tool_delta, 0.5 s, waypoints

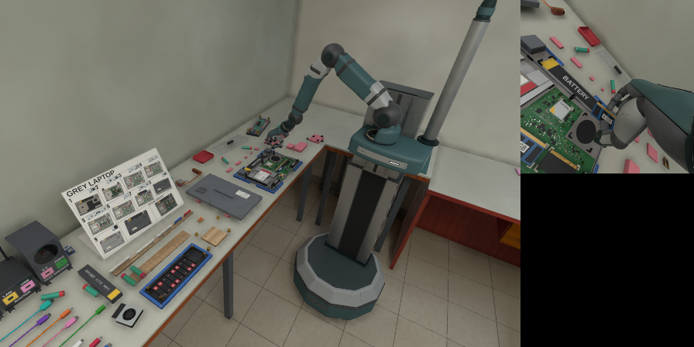R 124 840 1433, 6 100 3, -85 4 52, 14, tips 16 26 107, 17 65 108, 6 45 63. Base. Camera 1737, 3 58 81, 100 -5 0

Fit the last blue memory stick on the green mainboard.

R505416549504502503486t499502498i501494498m500500500 B500500500
